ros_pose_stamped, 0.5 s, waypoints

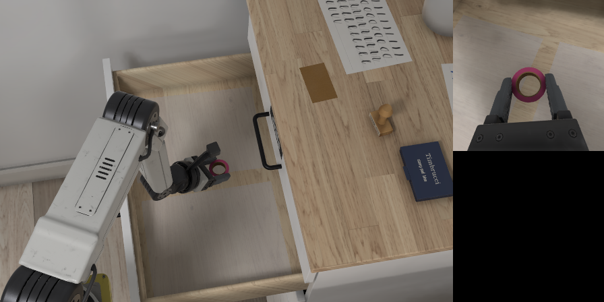R 497 -315 72, 35 -72 -60, -90 -43 0, 42. Camera -201 -191 1517, 45 -9 -89, -17 -98 1
pose: {position: {x: 0.4972, y: -0.3148, z: 0.0720}, orientation: {x: 0.757, y: -0.474, z: 0.380, w: 0.241}}
gripper: {position: 0.0424}

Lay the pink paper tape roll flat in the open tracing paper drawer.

pose: {position: {x: 0.4992, y: -0.3152, z: 0.0160}, orientation: {x: 0.758, y: -0.473, z: 0.380, w: 0.239}}
gripper: {position: 0.0324}
